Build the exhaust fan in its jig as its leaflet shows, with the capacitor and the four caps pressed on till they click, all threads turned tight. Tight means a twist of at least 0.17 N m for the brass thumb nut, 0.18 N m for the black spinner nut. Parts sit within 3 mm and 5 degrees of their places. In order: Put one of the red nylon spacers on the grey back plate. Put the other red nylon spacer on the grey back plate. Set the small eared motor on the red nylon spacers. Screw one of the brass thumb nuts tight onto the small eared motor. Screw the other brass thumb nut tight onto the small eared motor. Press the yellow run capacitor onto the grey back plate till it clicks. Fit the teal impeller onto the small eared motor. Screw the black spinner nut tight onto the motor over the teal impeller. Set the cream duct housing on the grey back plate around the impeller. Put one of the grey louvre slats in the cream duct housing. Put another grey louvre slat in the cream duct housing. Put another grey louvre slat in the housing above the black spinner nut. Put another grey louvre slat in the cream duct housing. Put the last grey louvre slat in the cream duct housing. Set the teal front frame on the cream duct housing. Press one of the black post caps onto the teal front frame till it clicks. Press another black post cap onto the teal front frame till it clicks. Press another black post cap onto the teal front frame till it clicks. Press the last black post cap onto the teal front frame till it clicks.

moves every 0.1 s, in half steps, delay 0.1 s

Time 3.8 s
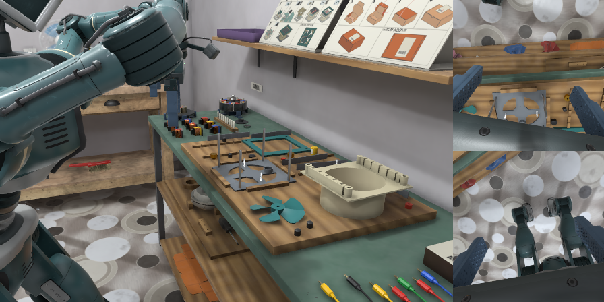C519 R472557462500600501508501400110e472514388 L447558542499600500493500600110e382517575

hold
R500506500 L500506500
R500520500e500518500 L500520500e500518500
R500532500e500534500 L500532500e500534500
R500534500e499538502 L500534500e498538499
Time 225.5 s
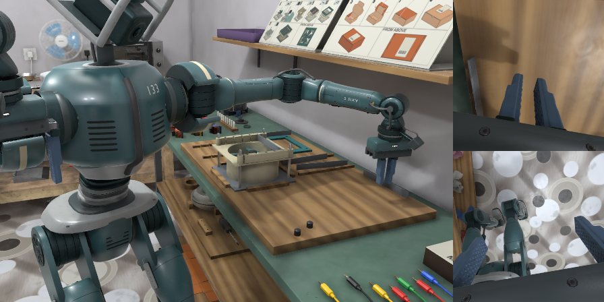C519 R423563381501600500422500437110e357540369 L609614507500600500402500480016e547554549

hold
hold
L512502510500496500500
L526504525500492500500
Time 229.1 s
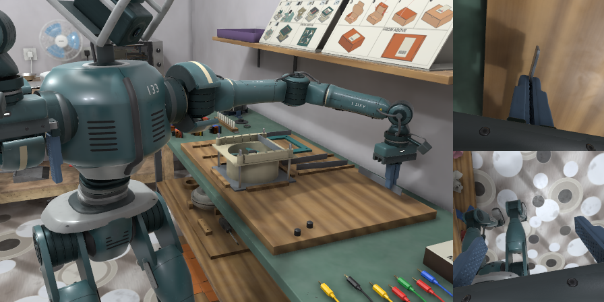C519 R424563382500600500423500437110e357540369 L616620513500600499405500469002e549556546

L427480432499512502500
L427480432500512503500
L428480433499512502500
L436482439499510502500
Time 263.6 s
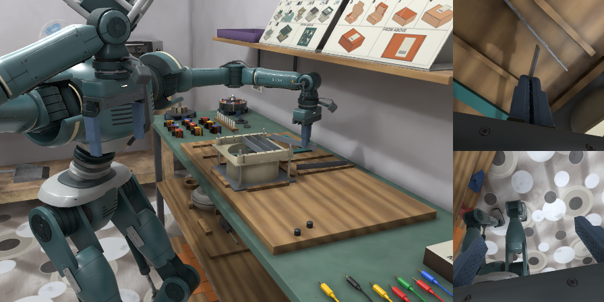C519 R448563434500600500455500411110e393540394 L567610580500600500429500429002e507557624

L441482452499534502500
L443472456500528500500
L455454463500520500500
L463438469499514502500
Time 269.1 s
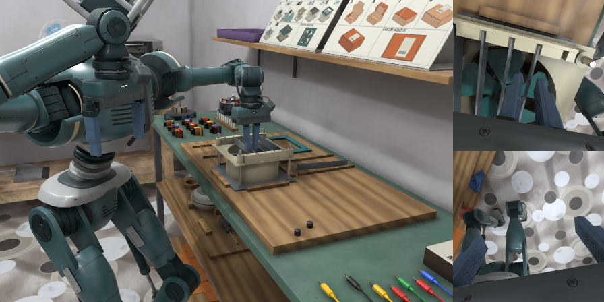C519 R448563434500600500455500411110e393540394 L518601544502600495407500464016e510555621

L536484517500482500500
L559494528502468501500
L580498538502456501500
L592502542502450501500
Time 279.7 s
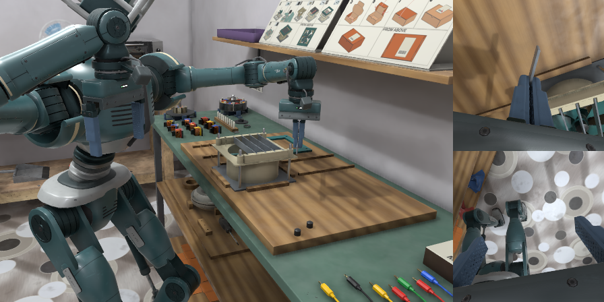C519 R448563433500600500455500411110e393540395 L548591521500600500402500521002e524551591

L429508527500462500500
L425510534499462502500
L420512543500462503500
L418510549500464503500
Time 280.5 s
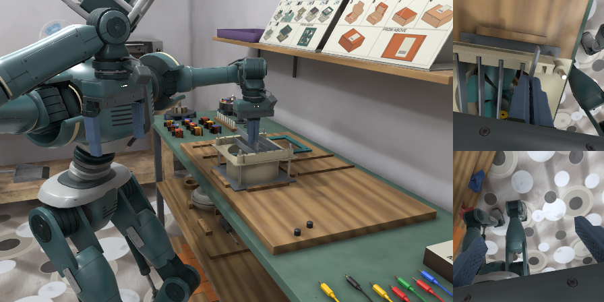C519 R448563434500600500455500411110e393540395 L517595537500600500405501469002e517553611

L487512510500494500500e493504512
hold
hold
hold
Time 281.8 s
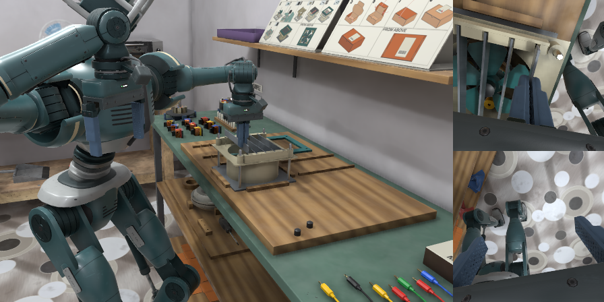C519 R448563434500600500455500411110e393540395 L511598541500600501407500464002e514554615

L499510502
L500510500
L500512500
L500512500
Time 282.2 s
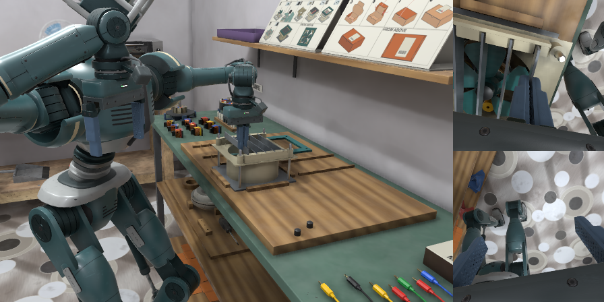C519 R448563434500600500455500411110e393540395 L511601541500600501407500464002e514555615

L500510500
L500510500
L500512500
L500512500
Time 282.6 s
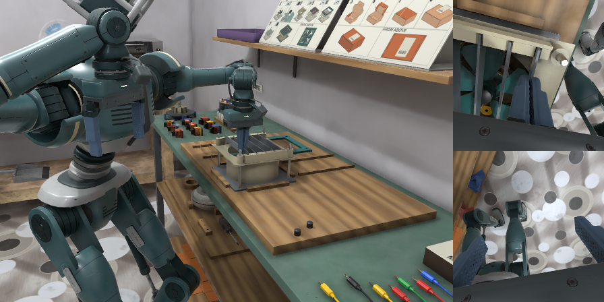C519 R448563434500600500455500411110e393540395 L511603541499600501407500464002e514555615

L500510500
L500508500
L500506500
hold
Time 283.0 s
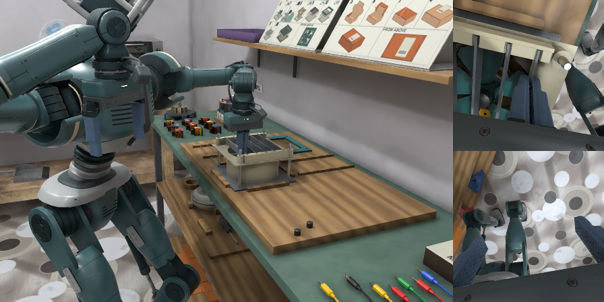C519 R448563434500600500455500411110e393540395 L511605541500600500407500464002e513556616

L500500500
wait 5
L500500500500500500525
hold
hold
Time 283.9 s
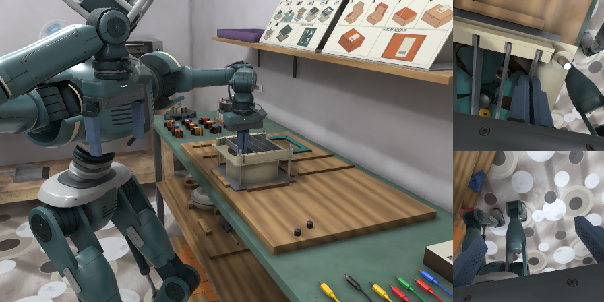C519 R448563434500600500455500411110e393540395 L511605541500600501407500464004e514556616

hold
hold
hold
L500490500
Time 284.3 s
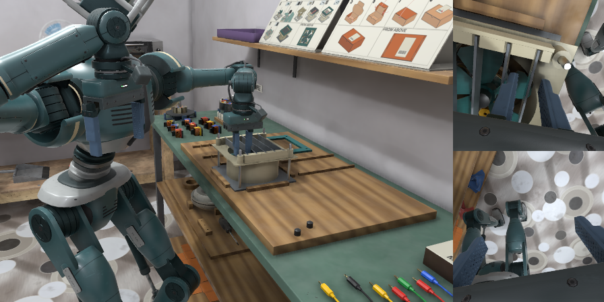C519 R448563434500600500455500411110e393540395 L511605541500600501407500464027e514556616

L500472500
L499464504500496500500
L501468511500490500500
L503478528500476500500
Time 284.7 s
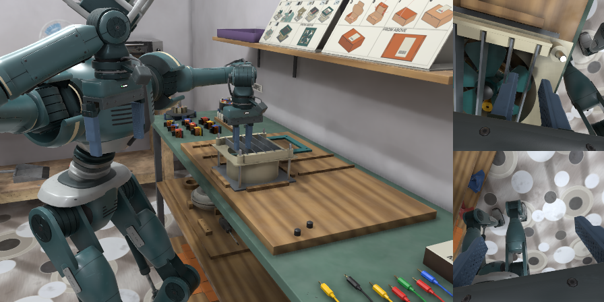C519 R448563433500600500455500411110e393540395 L511600542500600501407500462027e514555616

L505490551500456500500
L508498569500440500500
L509500577500432500500
L509498580500430500500
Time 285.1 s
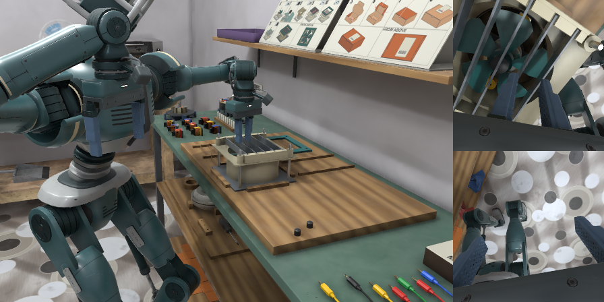C519 R448563434500600500455500411110e393540395 L513598553500600500426500433027e507554625

L508498582500428500500
L508500582500428500500
L508500582502428501500
L509498583502428501500
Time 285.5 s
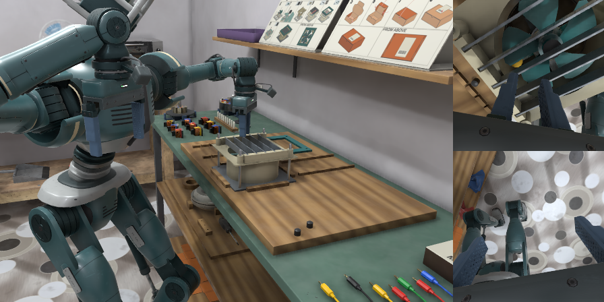C519 R448563434500600500455500411110e393540394 L514597570500600499470499405027e490553638

L509498583501428498500
L509500580501428498500e428500531
L507502579500430500500e434506523
L509508577500432500500
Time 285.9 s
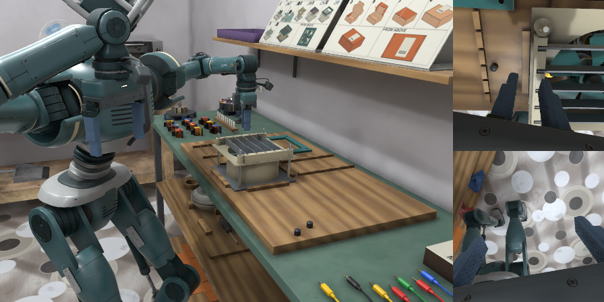C519 R448563434500600500455500411110e393540394 L516597587500600499522500402027e474552646

L507518576503434500500
L507526576503434500500
L507532576500434500500
L506536578500434500500
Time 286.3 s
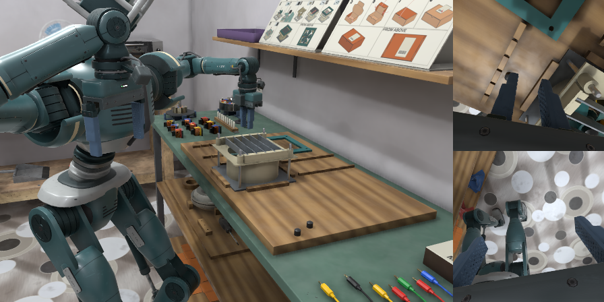C519 R448563433500600500455500411110e393540394 L518601603500600500566500425027e461552650

L506536578501432498500e462496502
L509536577501432498500e463502503
L507536576501432498500e473502501
L506534578501432498500e476500501
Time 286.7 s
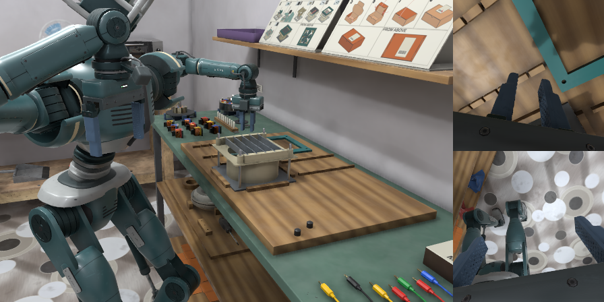C519 R448563433500600500455500411110e393540394 L519609619500600499594500466027e452551651

L506534578501432498500e482498500
L507534573500436500500e489502501
L505532566500442500500
L506528552501454498500
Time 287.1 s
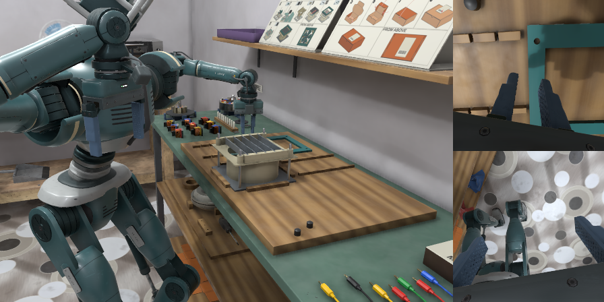C519 R448563434500600500455500411110e392540394 L521616634500600499599500513027e448552651

L502524535503470500500
L502516517502484501500
L501508506500494500500
hold
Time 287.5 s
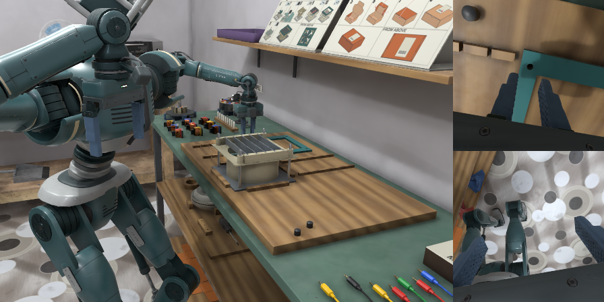C519 R448563434500600500455500411110e392539394 L522621641500600500594500533027e449551651

L500500500
hold
L502504494500500500518
L506514484
L508522475
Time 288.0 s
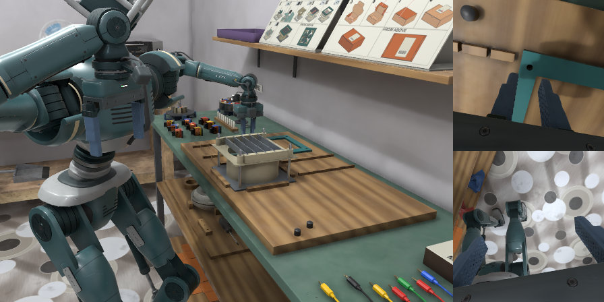C519 R448563434500600500455500411110e392539394 L522621640500600500594500533029e449551651

L509526474497502500500
L505526481
L502522491
L500516497
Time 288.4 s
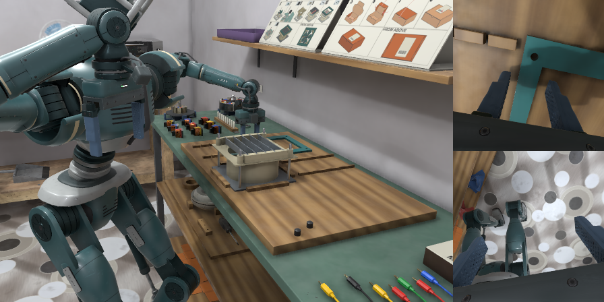C519 R448563434500600500455500411110e392539394 L523626635500600499595501532045e452552651

hold
hold
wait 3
L499500502
hold
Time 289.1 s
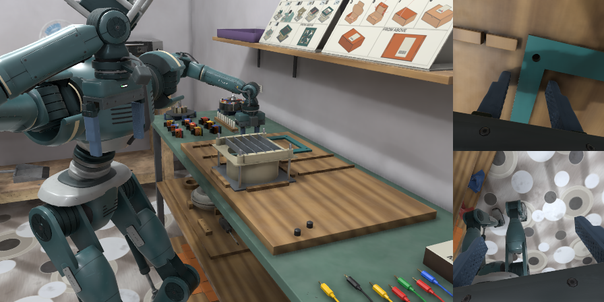C519 R448563434500600500455500411110e392539394 L523628635500600499595500533045e453552650

hold
hold
L500500500500500500460
L500500500500500500460
L500500500500500500460
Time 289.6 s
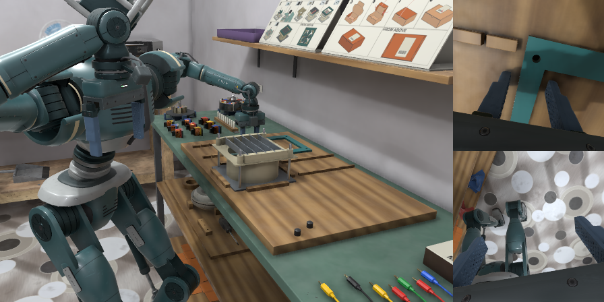C519 R448563434500600500455500411110e392539394 L523628635500600499595500532040e453552650

L500500500500500500465
hold
hold
L500488500
L501466498e493504499
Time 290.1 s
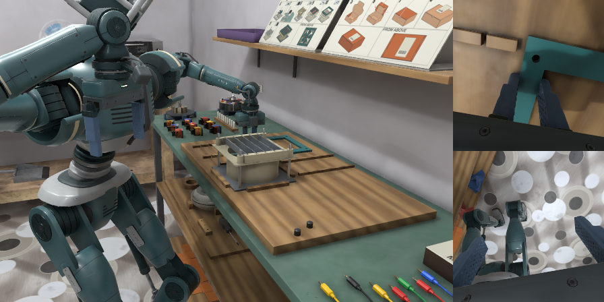C519 R448563434500600500455500411110e392539394 L523628635500600499595500532024e453552650

L501436493500504500500e490504500
L501412486500510500500e490502500
L502398478500514497500e496494499
L503398474498516499500e500498500
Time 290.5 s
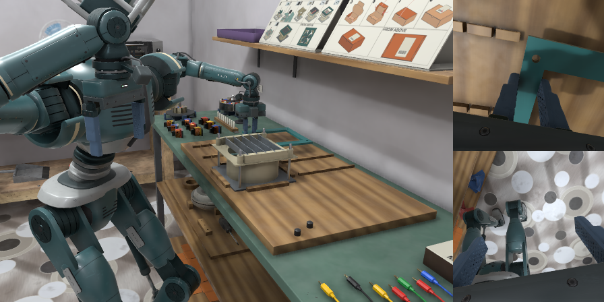C519 R448563434500600500455500411110e393540395 L523616634499600499596501529024e451552651

L503404471500520500500e514500499
L504414467500522500500
L503438461500528500500
L504468454498534499500
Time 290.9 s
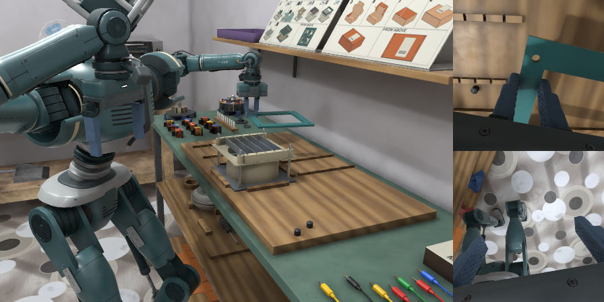C519 R448563434500600500455500411110e393540395 L524596628499600500599501515024e453551650

L505490450500538500500
L505498447500538500500
L505500447500538500500
L505500447498538499500
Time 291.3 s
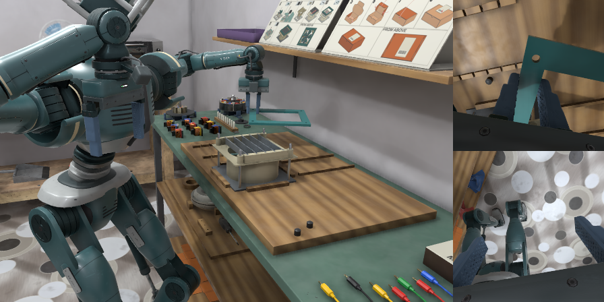C519 R448563434500600500455500411110e393540395 L524592618499600500599501488024e458551650

L505500447498538499500
L505498447498538499500
L505498447498540499500
L505500447498540499500
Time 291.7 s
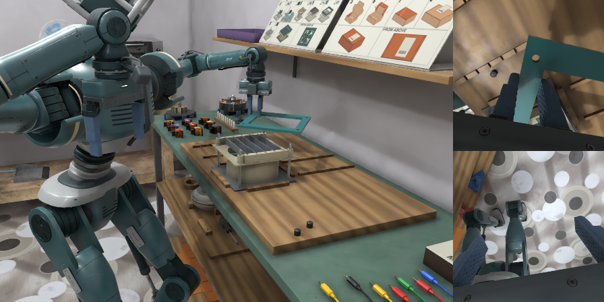C519 R448563434500600500455500411110e393540395 L525592607499600500592501461024e465551649

L505500447498538499500
L505498447498538499500
L503498446499538502500
L502500447499540502500
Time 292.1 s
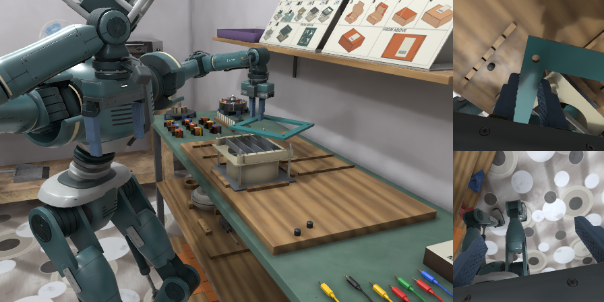C519 R448563434500600500455500411110e393540395 L526592596500600500577500436024e473552647

L504500449498540499500
L505500447498538499500
L504500449498536499500
L503500453498534499500
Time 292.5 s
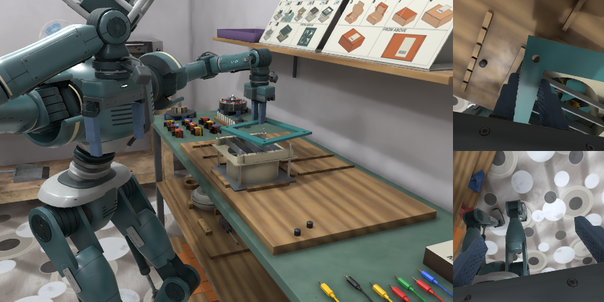C519 R448563434500600500455500411110e393540395 L527592585500600501555501417024e482552643

L502504463498528499500
L503510474499518502500
L501512486499510502500
hold
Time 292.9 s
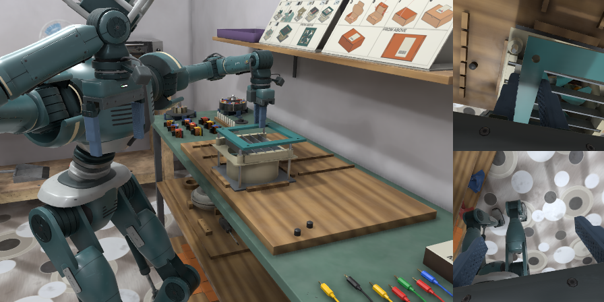C519 R448563434500600500455500411110e393540395 L527593577500600501537501407024e488553640

hold
hold
L500500503
L498500506
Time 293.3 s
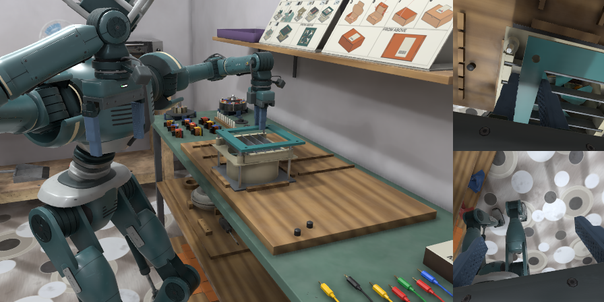C519 R448563434500600500455500411110e393540395 L527594577500600500536501407024e489553639

L495500509
L495500509
L495500509
L495500509500502500500
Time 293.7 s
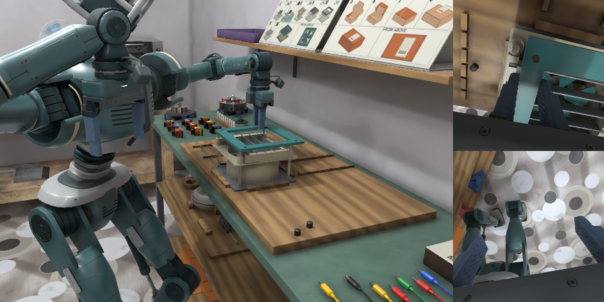C519 R448563434500600500455500411110e393540395 L526594579500600500536500407024e487553640

L495498509
L495498509
L495500509
L495500509
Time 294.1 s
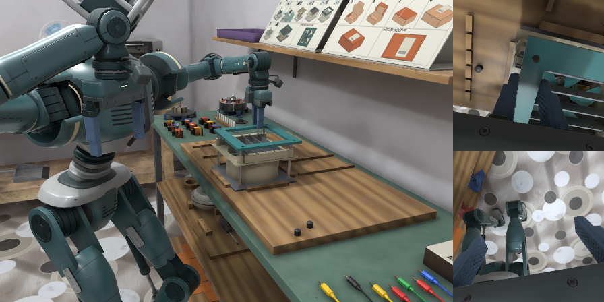C519 R448563434500600500455500411110e393540395 L525594581500600501535501406024e485553642

L495500509
L495500509
L495500509
L497500510
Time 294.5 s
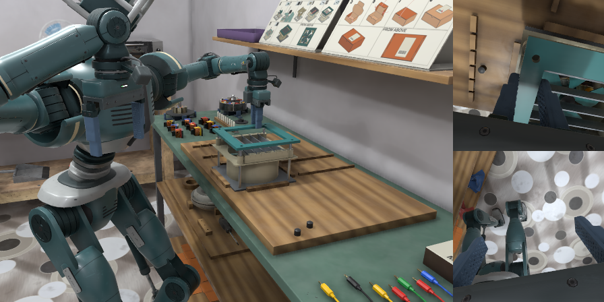C519 R448563434500600500455500411110e393540395 L524595582500600501535501406024e483552643

L496502507498500499500
L497506503
L499508502
L500510500
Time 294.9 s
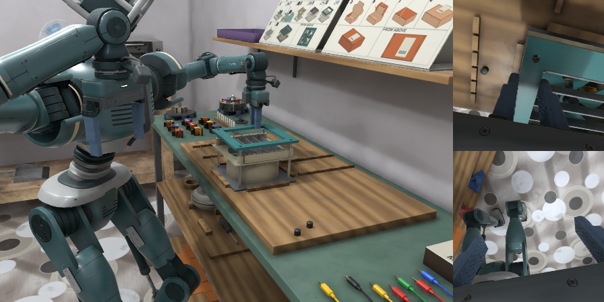C519 R448563434500600500455500411110e393540395 L524596584500600501535500406024e480552644

L500510500
L500510500
L500510500
L500510500
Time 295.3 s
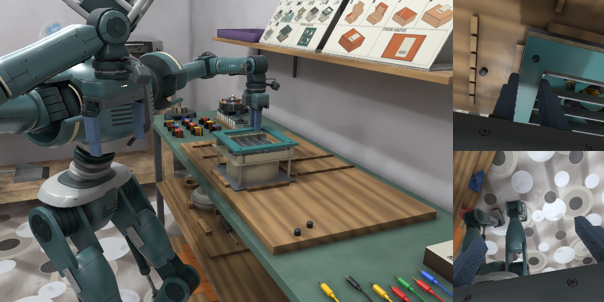C519 R448563434500600500455500411110e393540395 L524598584500600500535500406024e480552644

L500510500
L500510500
L500510500
L500510500
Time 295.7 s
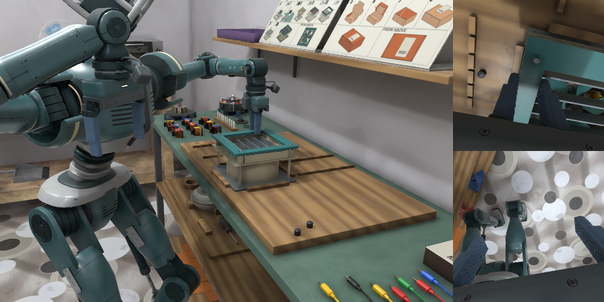C519 R448563434500600500455500411110e393540395 L524600584500600500535500406024e480552644

L500508500
hold
L500500500500500500500
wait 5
L500500500501500498511
